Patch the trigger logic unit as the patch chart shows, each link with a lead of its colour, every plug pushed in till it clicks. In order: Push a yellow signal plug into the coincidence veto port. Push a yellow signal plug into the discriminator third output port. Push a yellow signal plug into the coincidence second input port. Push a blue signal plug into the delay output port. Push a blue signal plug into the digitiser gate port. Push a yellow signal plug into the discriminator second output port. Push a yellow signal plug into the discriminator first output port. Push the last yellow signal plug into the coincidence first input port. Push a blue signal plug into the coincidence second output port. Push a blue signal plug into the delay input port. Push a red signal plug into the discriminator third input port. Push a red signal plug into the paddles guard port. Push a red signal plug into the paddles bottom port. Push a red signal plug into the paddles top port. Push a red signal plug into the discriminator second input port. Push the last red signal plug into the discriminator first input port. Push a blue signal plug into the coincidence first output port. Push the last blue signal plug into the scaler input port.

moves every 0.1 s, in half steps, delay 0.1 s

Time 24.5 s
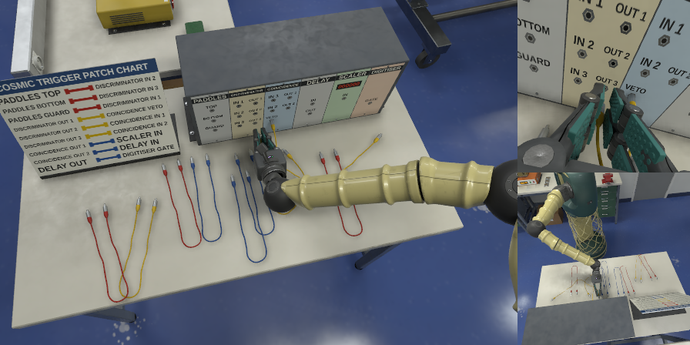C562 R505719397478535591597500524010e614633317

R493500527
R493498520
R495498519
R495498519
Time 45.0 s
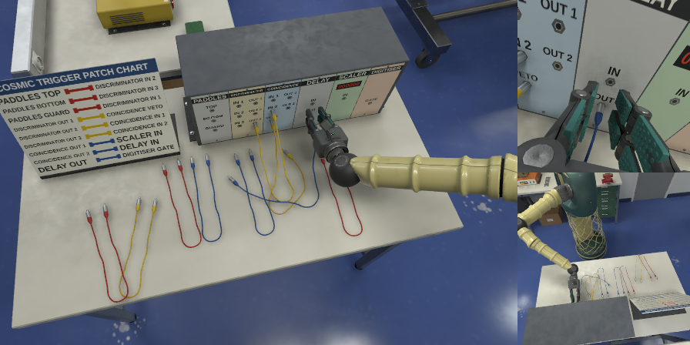C562 R546712407476534591597500526027e654631312

R457466412500480500500
R446474406500476500500e520484490
R439478406500476500500
R436488408500476500500
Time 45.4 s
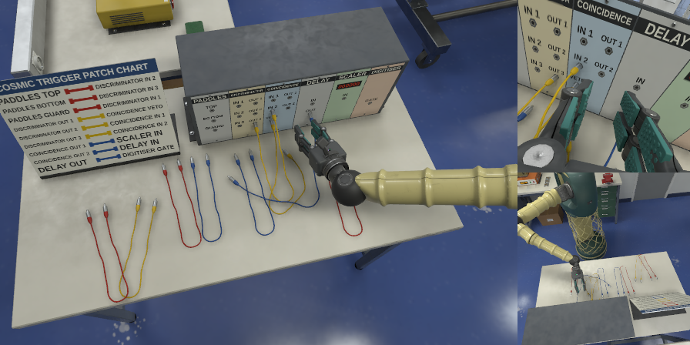C562 R535706387461534586591500541040e659627310

R433504412500476500500
R427520420500476500500
R420536432500476500500
R413548445500476500500
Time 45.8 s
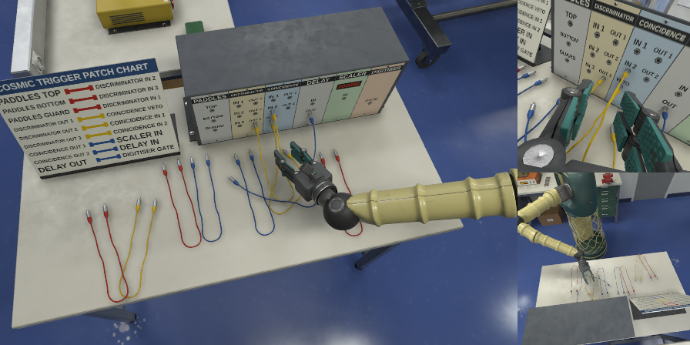C562 R520710370447534578583500556040e652628312

R411558455500476500500
R407560469500476500500
R406562479500478500500
R417554486500484500500
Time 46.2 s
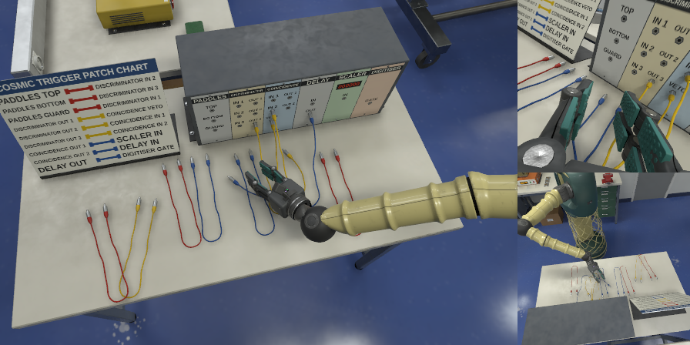C562 R500723363435534568572500569040e636634316

R438540493500492500500
R461522497498496501500
R485508498
hold
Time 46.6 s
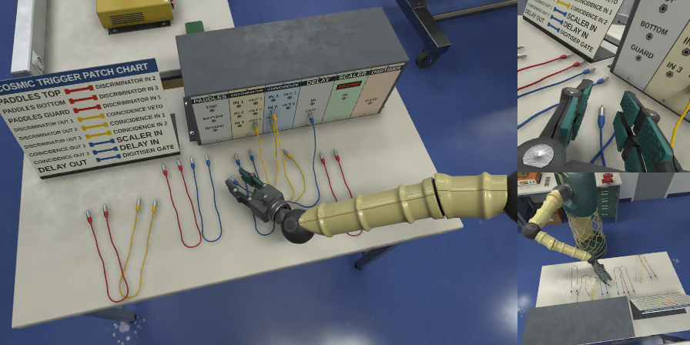C562 R491729362432535565570500572040e627638318

hold
R499500498
hold
R498502501502498499484
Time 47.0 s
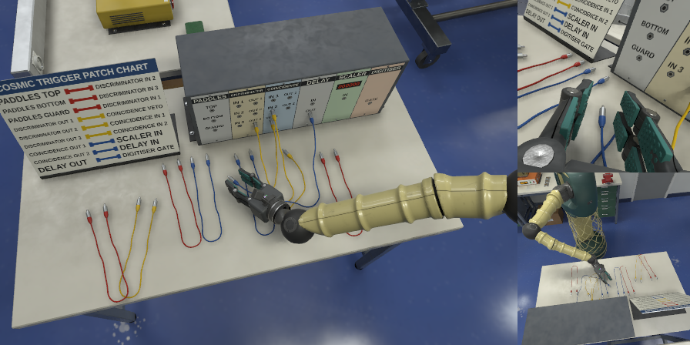C562 R491729362432535565569500572040e627638318

R496508512502496499500
R493516520500492500500
R491526520500490500500
R490530518500490500500
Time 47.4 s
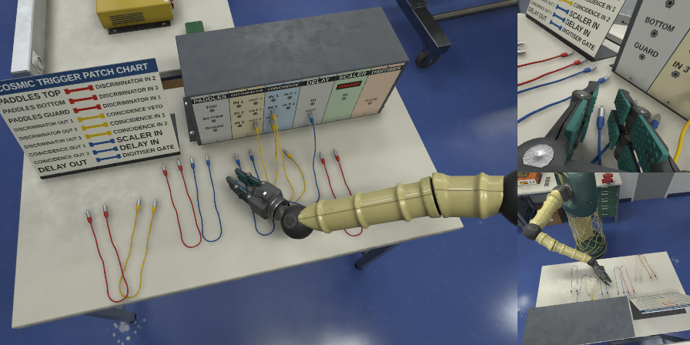C562 R490732365429534562566500575024e627641318

R491526508e489516502
R496516500
hold
R501502497
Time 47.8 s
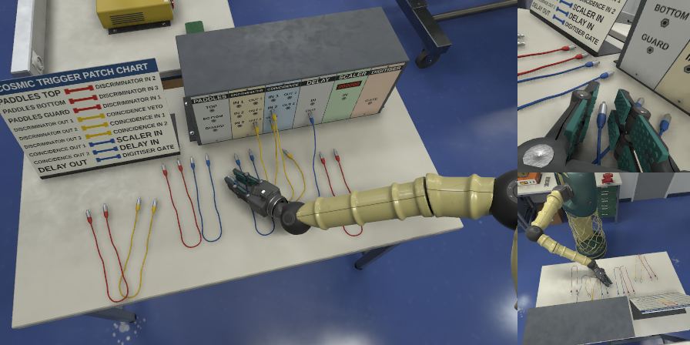C562 R488736367428534560564500577024e625643318

hold
hold
R500502500500500500490
R500502500500500500490
R500502500500500500490
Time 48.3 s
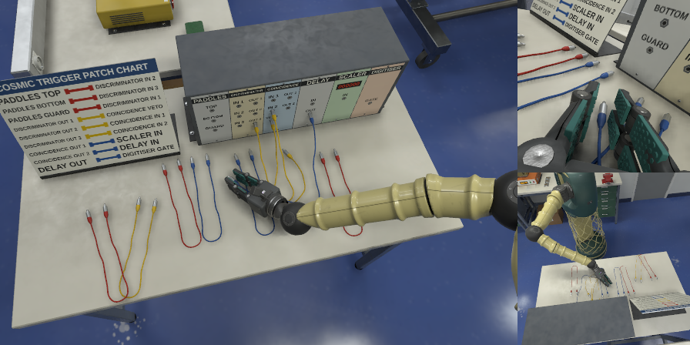C562 R489736367428534560564500577018e625644318

R499502498500500500486
hold
hold
R499498498
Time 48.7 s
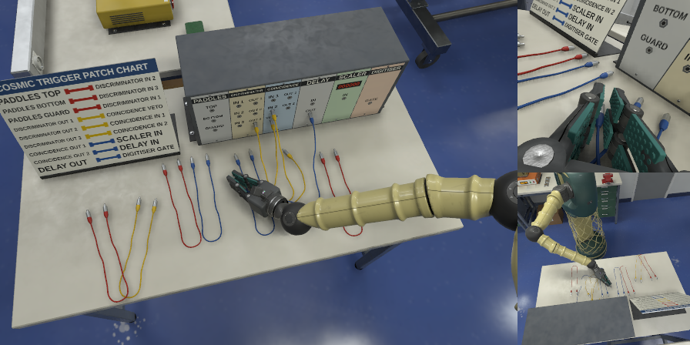C562 R489736367428534560564500577011e625644318

R499486498
R505468501
R527446510500506500500
R548432518500510500500
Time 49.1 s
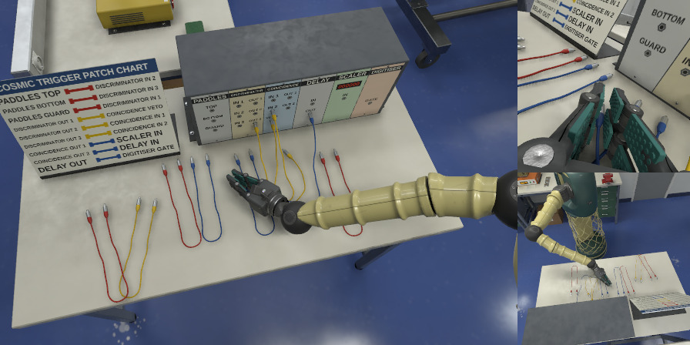C562 R490732367428534560564500577011e629640318

R563428523500512500500
R573430529500516500500
R577428531500518500500e566450482
R578428530499518498500
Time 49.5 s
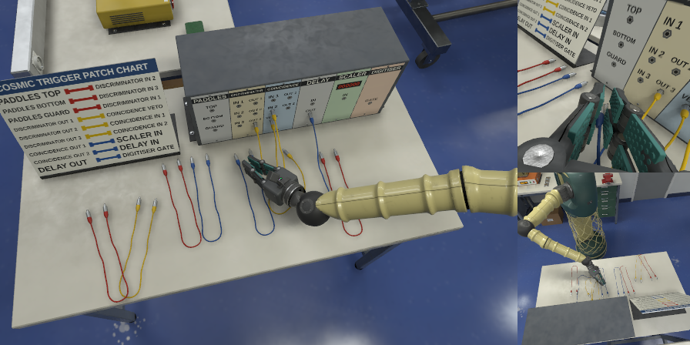C562 R504717373434534568572500570011e643630315

R578432530499518498500
R582438532502518499500
R589452536502518499500
R597466538500518500500
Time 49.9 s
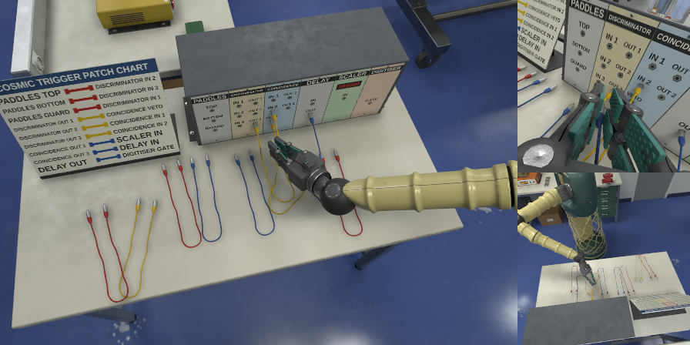C562 R522703380444534575580500560011e658624310

R600478538500518500500
R601490540500518500500
R599500541500518500500
R599510541500518500500e558522477
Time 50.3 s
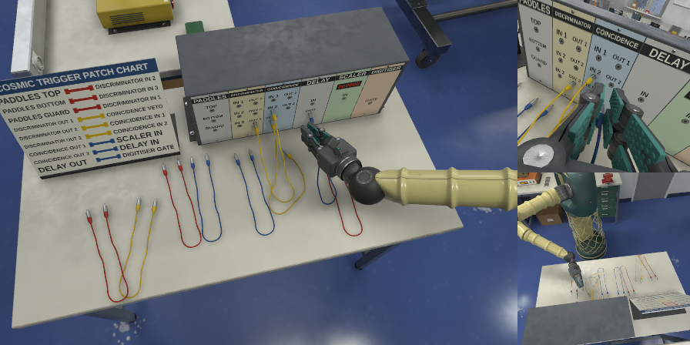C562 R544699388454535582587500549011e674627304

R598520539502518499500e552526478
R596530536502516499500e544530481
R596536536500518500500e544534481
R593540535500518500500
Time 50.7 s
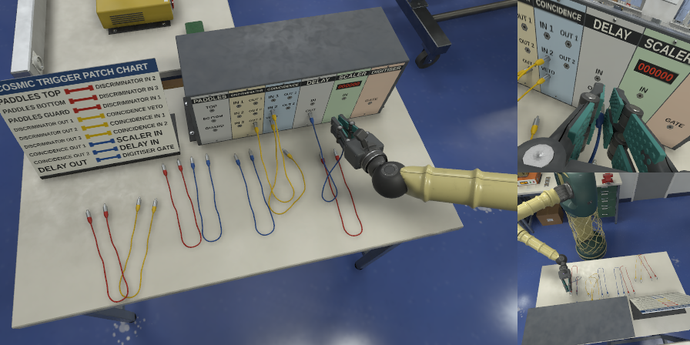C562 R565704397464534587593500538011e685634299

R593542535500516500500
R591542536500516500500
R590540535502512499500
R583536530502508499500
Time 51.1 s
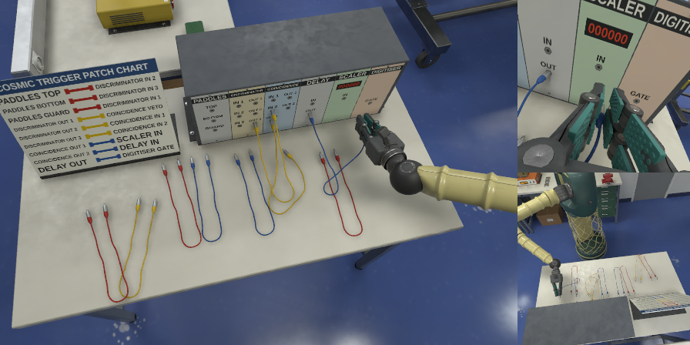C562 R586714405475534591596500527011e693641295

R563526523
R539516514500502500500
R516506504
hold
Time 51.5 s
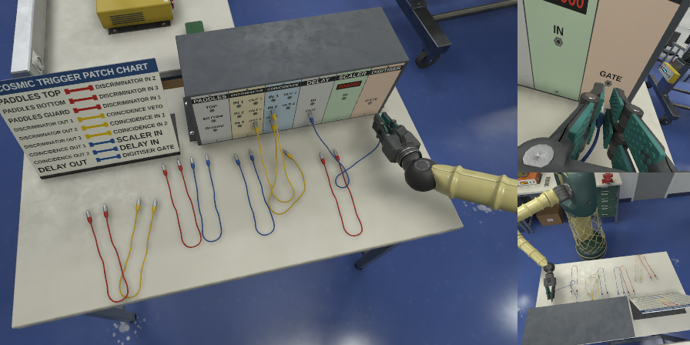C562 R598719410477534591597500524011e697645293

R500494496
R497494495
R492494495
hold
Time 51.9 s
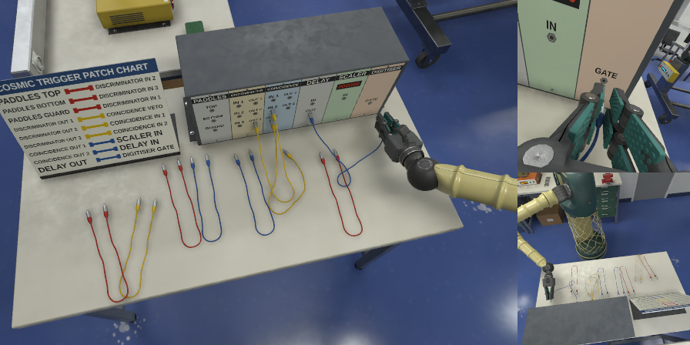C562 R599719410477534591597500524011e697645293

hold
R491498520
R486498543
R481500551
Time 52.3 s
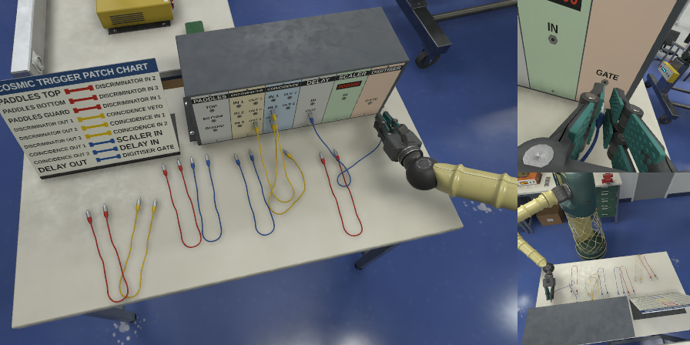C562 R598719414477534591597500524011e692642296

R485500546
R490496534
R494498525
R495500519
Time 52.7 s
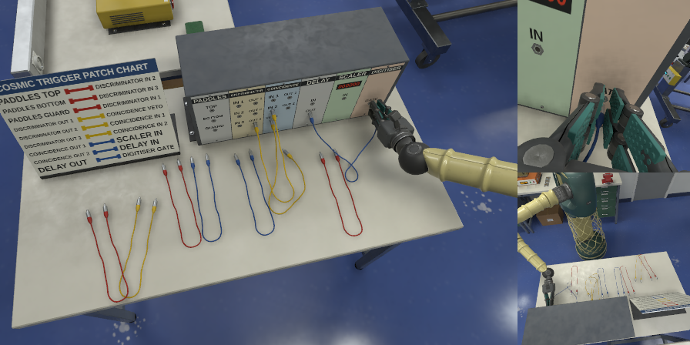C562 R595719423478534591597500524011e684638300

R493500520
R493500520
R494502517
R496500512
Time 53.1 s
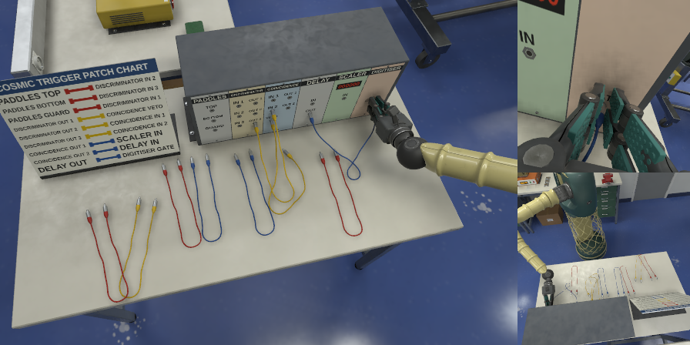C562 R594719426478535591597499523011e682637302

hold
R498500504
R499500498
R498500497
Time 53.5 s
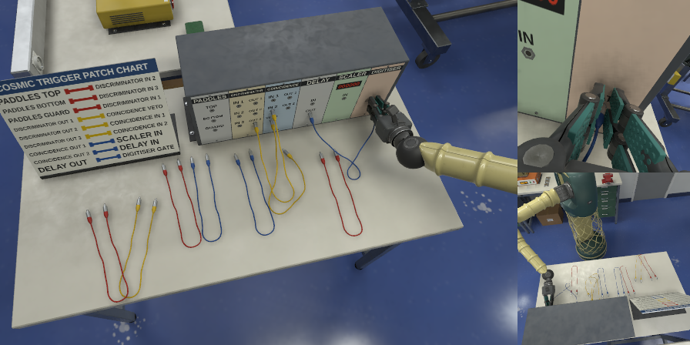C562 R594719426478535591597499523011e682638301

hold
R496500498
R498500497500500500500
R498500497500500500515
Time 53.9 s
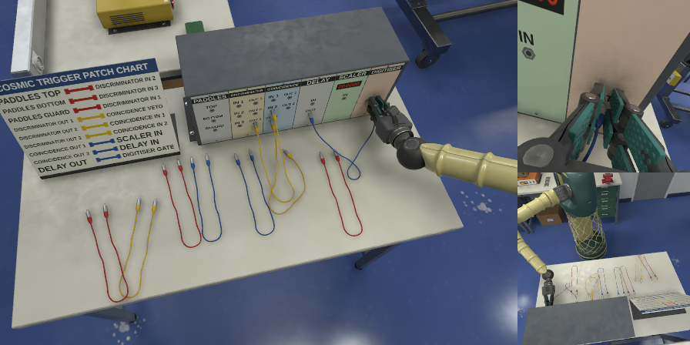C562 R595719426478534591597500524011e683638301

hold
hold
hold
R500496496
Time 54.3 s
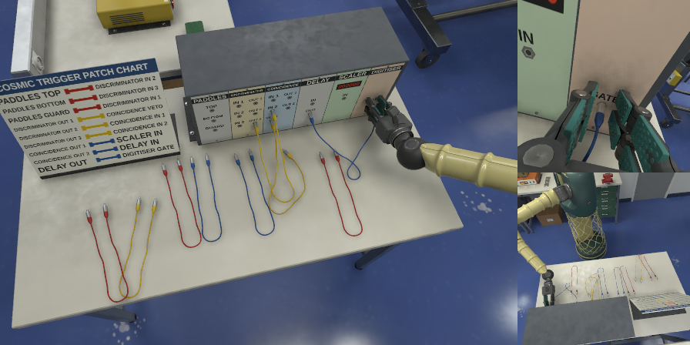C562 R595719425478534591597500524026e683638301

R501484490
R500472481
R493466460
R479466441500502500514
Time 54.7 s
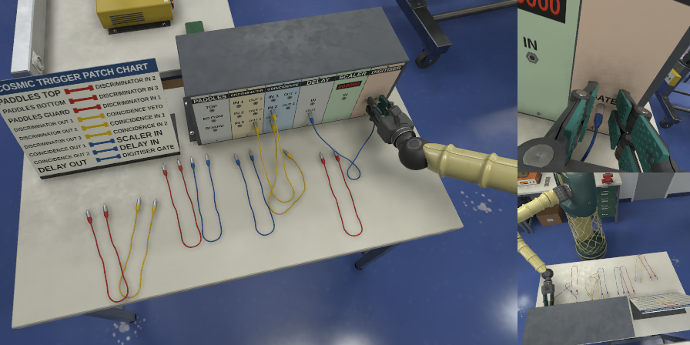C562 R595715423478534591597500524026e688638298

R452474431500506500500
R427486432502506499500
R408494439502506499500
R401496443500506500500
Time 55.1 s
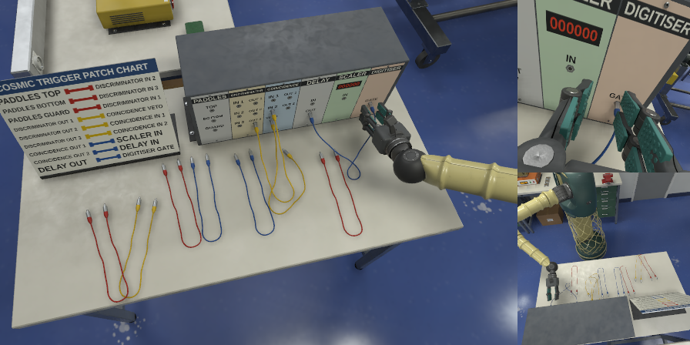C562 R584711409481534592598500520040e683635300

R399492439500506500500e423462534
R403494435499506498500
R406494432500506500500
R407496434500506500500
